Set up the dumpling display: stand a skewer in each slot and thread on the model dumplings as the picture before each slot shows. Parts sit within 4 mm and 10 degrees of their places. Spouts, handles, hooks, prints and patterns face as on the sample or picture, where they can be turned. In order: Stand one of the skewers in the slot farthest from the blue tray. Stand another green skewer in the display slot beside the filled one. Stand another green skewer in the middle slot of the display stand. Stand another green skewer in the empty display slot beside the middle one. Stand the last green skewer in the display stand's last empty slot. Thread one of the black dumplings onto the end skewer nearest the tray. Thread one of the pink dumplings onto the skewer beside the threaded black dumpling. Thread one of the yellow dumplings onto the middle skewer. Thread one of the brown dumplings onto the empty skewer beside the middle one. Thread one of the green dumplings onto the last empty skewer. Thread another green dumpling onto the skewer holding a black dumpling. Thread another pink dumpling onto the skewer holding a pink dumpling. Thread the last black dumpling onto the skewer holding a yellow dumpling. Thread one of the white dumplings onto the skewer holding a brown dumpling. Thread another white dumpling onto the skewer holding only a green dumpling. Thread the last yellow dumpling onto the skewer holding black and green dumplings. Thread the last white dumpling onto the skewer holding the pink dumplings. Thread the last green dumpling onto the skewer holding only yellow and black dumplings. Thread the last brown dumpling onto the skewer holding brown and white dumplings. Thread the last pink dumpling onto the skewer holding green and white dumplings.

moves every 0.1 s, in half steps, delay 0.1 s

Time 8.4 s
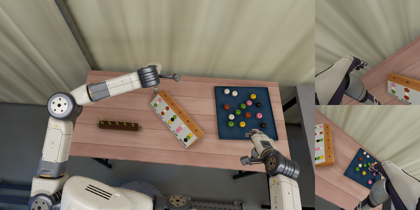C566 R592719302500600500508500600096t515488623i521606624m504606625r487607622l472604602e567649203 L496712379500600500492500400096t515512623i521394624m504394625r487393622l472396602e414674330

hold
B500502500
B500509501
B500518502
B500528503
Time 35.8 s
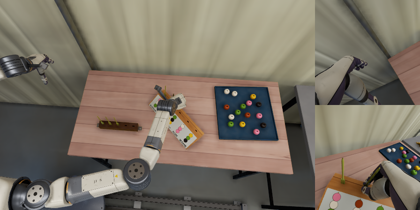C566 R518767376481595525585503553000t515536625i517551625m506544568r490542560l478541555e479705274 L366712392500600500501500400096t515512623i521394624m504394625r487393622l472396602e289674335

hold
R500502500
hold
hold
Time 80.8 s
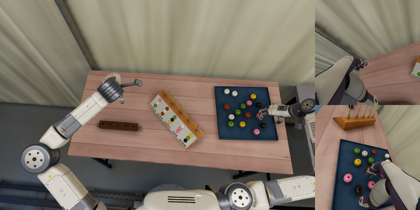C566 R642769348501599485415509553054t515513624i523582625m506582625r490540565l479539559e649704268 L453712366500600500526500403096t515512623i521394624m504394625r487393622l472396602e400678285

R502528500t500499500i500499500r500500501
R500512502l500500501
Rr500500501
hold
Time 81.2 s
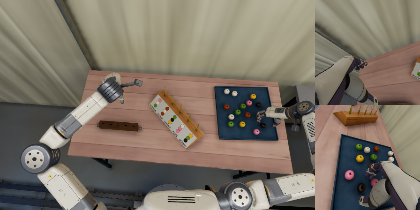C566 R643773348501599485415509552054t515512624i523581625m506581625r490540566l478539559e649704269 L453712366500600500526500403096t515512623i521394624m504394625r487393622l472396602e400678285

hold
R500510500t500505500i500495500m500495500
R502520500
R502532500t500505500i500495500m500495500
R502536500502502498500t500504500i500495500m500495500
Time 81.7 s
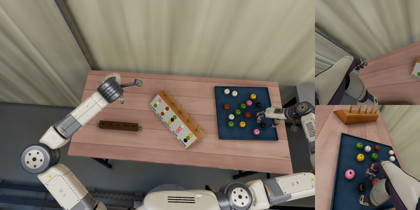C566 R643777348501599485415509552045t515517624i523576625m506577625r490540566l478539559e649704271 L453712366500600500526500403096t515512623i521394624m504394625r487393622l472396602e400678285

R502532502t500504500i500495500m500495500
R502524500t500504500i500495500m500495500
R500514500t500504500i500495500m500495500
Rt500504500i500495500m500495500
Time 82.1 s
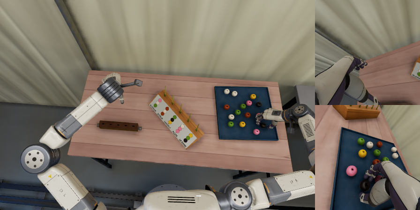C566 R643782348501599486415509553034t515521625i523570625m506571625r490540566l478539559e648704272 L453712366500600500526500403096t515512623i521394624m504394625r487393622l472396602e400678285

Rt500505500i500495500m500495500
Rt500505500i500495500m500495500
Rt500505500i500495500m500495500
R500492500500498500500t500500499i500499500m500495500
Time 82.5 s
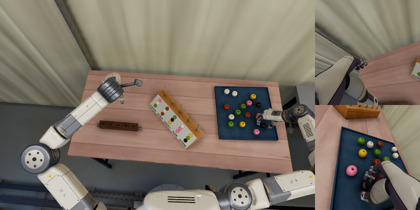C566 R643782348501599486415509553026t515525625i524566626m506565626r490540566l478539559e648704272 L453712366500600500526500403096t515512623i521394624m504394625r487393622l472396602e400678285

R498476500t500503499i500498499m500499499
R484460499500494500500t501508499i500496499m500498499r500500499
R460452495500490500500t501513498i499495499m500497499r500500497l501500497e501504482
R434448494500488500500t501511498m500497499e503506480
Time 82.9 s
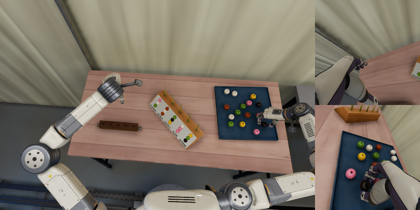C566 R639775348502599486413509549024t515526625i524565626m506564626r490540565l479539559e649704269 L453712366500600500526500403096t515512623i521394624m504394625r487393622l472396602e400678285

R414444490500488502500i499494498m500495498r500500497e503506480
R402444489500488502500i499493498r500500497l501500498
R397448489500490500500r500500497l501500498
R397450489500492500500
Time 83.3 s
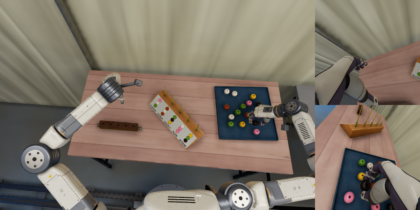C566 R620764346503599486410509542024t515526625i524565625m506564625r490540561l479539556e649705266 L453712366500600500526500403096t515512623i521394624m504394625r487393622l472396602e400678285

R397450489498492500500i499494499r500500497l500500498
R397450489498492502500
R395452489500492502500r500501497l500500498
R397454489500492502500
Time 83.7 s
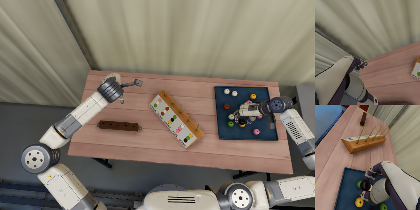C566 R598753344504599486407509536024t515526625i524565626m506564625r491540559l479539553e649704269 L453712366500600500526500403096t515512623i521394624m504394625r487393622l472396602e400678285

R397452489500492500500
R397452489500492500500m500496499r499501499l500501499
R397454489500492502500
R397454489500492502500
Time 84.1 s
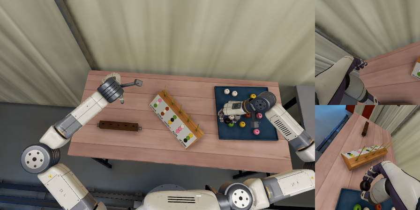C566 R577744341505599486405509531024t515526625i524565626m506564625r490541557l479540552e647703279 L453712366500600500526500403096t515512623i521394624m504394625r487393622l472396602e400678285

R397452489500494502500r500501499l500501499
R398454489500494500500e469480570
R402456489500492500500e465474572
R416462492e468476562
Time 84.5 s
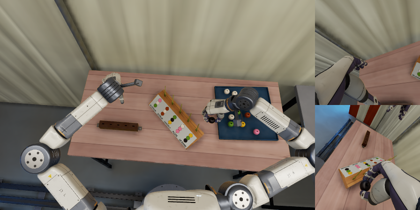C566 R555734339506599487404509526024t515526625i524565626m506564626r490542556l478541551e641699294 L453712366500600500526500403096t515512623i521394624m504394625r487393622l472396602e400678285

R440474494498496502500e473480544
R468484496e484490525
R488492497e493496510
hold
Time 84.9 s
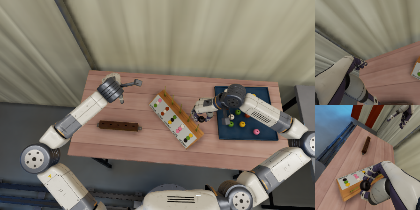C566 R547730338506599486403509524024t515526625i524565626m506564626r490542556l478541551e637696300 L453712366500600500526500403096t515512623i521394624m504394625r487393622l472396602e400678285

hold
hold
R498514498
R496528494
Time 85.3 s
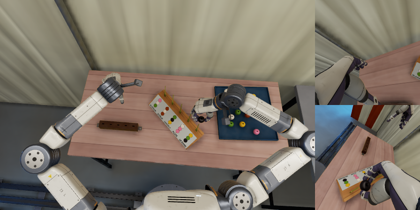C566 R547731338505599486403509524024t515526625i524565626m506564626r490542556l478541551e637696300 L453712366500600500526500403096t515512623i521394624m504394625r487393622l472396602e400678285

R498532494
R500530498
R500528498
R500528500
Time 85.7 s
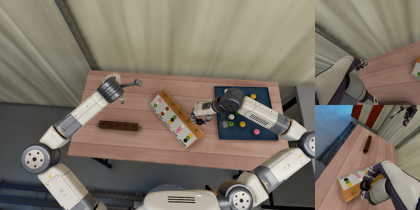C566 R546737337505599486403509524024t515526625i524565626m506564626r490542556l478541551e637698299 L453712366500600500526500403096t515512623i521394624m504394625r487393622l472396602e400678285

R500532500
R500540500
R502554502
R502568504
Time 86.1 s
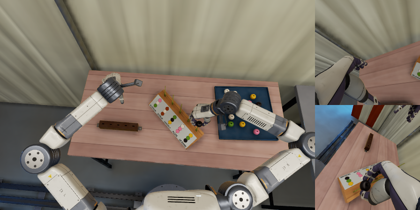C566 R546746337505599486403509524024t515526625i524565626m506564626r490542556l478541551e638700299 L453712366500600500526500403096t515512623i521394624m504394625r487393622l472396602e400678285

R504572504
R504570502
R502552500502500500500
R500534500
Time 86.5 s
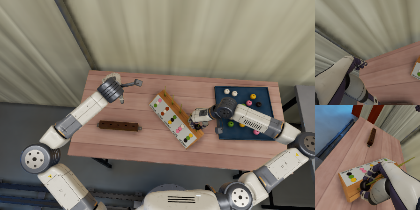C566 R547760338505599486403509524024t515526625i524565626m506564626r490542556l478541551e638703299 L453712366500600500526500403096t515512623i521394624m504394625r487393622l472396602e400678285

R500516500
hold
hold
R500502500500502500500t500507499i499495499m500497499r500501500
R500502500500504500500t500503500i500498500m500499500
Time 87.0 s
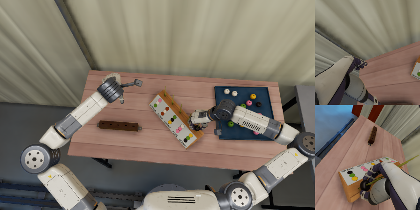C566 R547762338505599487403508524024t515526625i524565626m506564626r490542556l478541551e638704299 L453712366500600500526500403096t515512623i521394624m504394625r487393622l472396602e400678285

R500500500500506500500t500499500i500501500m500501500r500499500
R500498500500506500500t500497500i500504500m500504500r500499500
R500484500t500495500i500506500m500506500
R500464500500502500500t500485499i500518499m500518499r500500503l500500503
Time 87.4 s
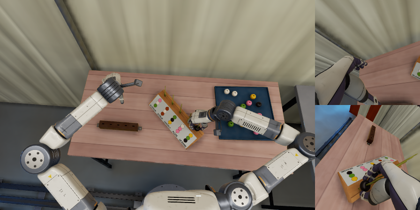C566 R547761338505599486404509528029t515523625i524567626m506566626r490542556l478541551e638703298 L453712366500600500526500403096t515512623i521394624m504394625r487393622l472396602e400678285

R504438502500506500500t500489499i500514499m500515499r500499504l500499503e503482492
R510422505500512500500i500509499m500510499r500499508l501498506
R521428511500516500500t500499500m500502500
R535450518498518500500l500500503
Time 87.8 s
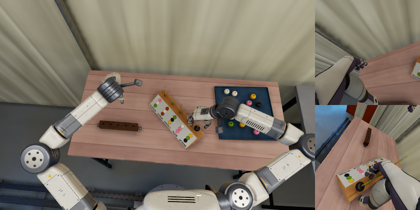C566 R548748338504599487406508533055t515512624i524582625m506581625r490540562l479540556e640700296 L453712366500600500526500403096t515512623i521394624m504394625r487393622l472396602e400677285

R556478534498522500500r500500502l500500502
R573502545500524500500l500500502
R585520552500522500500r500500501
R589530554500518500500
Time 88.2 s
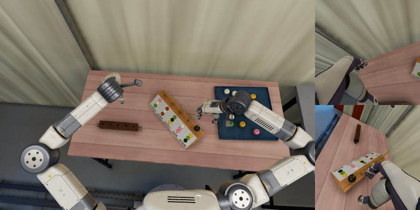C566 R561745346501599486413508548055t515512624i524582625m506581625r490540565l479539559e643701288 L453712366500600500526500403096t515512623i521394624m504394625r487393622l472396602e400677285

R589536554500516498500
R589538552500516498500
R589538552500516500500
R589538550500514500500
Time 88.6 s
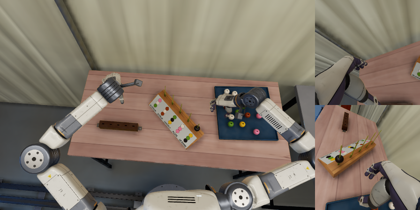C566 R579752357500599485419509558055t515512624i524582625m506581625r490540566l479539559e645702284 L453712366500600500526500403096t515512623i521394624m504394625r487393622l472396602e400677285

R591540550502514498500
R591538548502514498500
R591538548500514500500
R589538548500512500500
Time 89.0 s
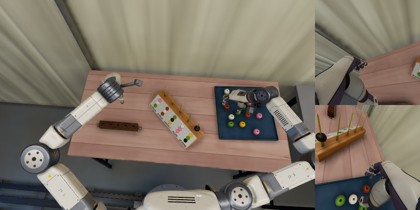C566 R599760367498599485425509566054t515512624i524582625m506581625r490540566l479539559e645703284 L453712366500600500526500403096t515512623i521394624m504394625r487393622l472396602e400677285

R589538546500512498500
R593538546502512498500
R587536542502512498500
R582532538500510500500e486502533 Le500500498
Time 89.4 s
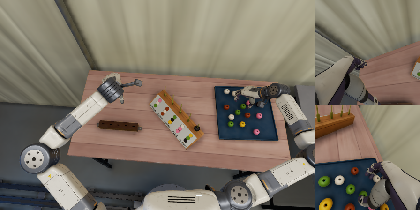C566 R618768377497599486431509572054t515512624i524582625m506581625r490540566l479539559e643704290 L453712366500600500526500403096t515512623i521394624m504394625r487393622l472396602e400677285

R560524528500508500500
R543512521502506498500
R520508507
R506502502
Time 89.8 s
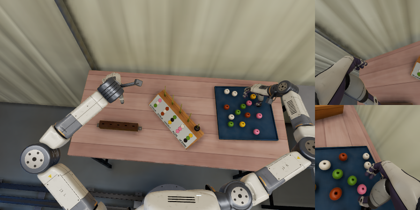C566 R629773382496599486435509576054t515512624i524582625m506581625r490540566l479539559e640705294 L453712366500600500526500403096t515512623i521394624m504394625r487393622l472396602e400677285

hold
hold
R500512500t500505500i500495500m500495500
R500524500
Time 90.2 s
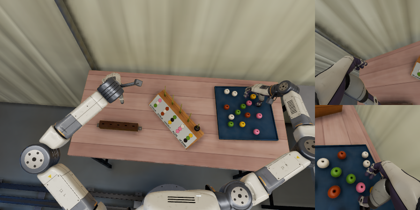C566 R629773382497599486435509576053t515513624i524581625m506580625r490540566l479539559e640705295 L453712366500600500526500403096t515512623i521394624m504394625r487393622l472396602e400677285

R500534500t500505500i500495500
R498536500t500504500i500495500m500495500
R500534500t500504500i500495500
R500524500t500504500i500495500m500496500
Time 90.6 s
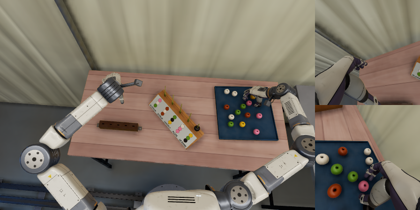C566 R629781382497599486435509576040t515519624i524574625m506574625r490540566l479539559e639707296 L453712366500600500526500403096t515512623i521394624m504394625r487393622l472396602e400677285

R500514500t500504500i500495500m500496500
Rt500504500i500495500m500496500
Rt500504500i500495500m500496500
Rt500505500i500495500m500496500
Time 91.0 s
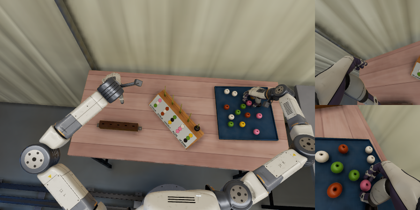C566 R629782382497599486435509576031t515523624i524568625m506569625r490540566l479539559e639707297 L453712366500600500526500403096t515512623i521394624m504394625r487393622l472396602e400677285

Rt500505500i500495500m500496500
Rt500505500i500495500m500496500
R500490500t500499500i500501500m500495500
R500470500500498500500t501505498i499498499m500499499
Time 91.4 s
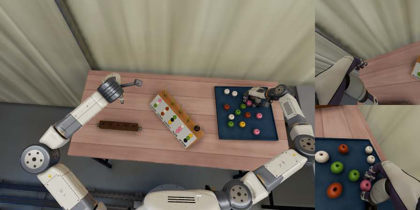C566 R629782382497599486435509576026t515524625i524565626m506566626r490540566l479539559e639707296 L453712366500600500526500403096t515512623i521394624m504394625r487393622l472396602e400677285

R490446499500492500500t501510498i499496499m500498499r500500497l500500498
R472424494498482500500t501509498i499497499m500500499
R449416487498476500500t500507499m500498499l501500497
R429420479500476500500i499496499r500500497
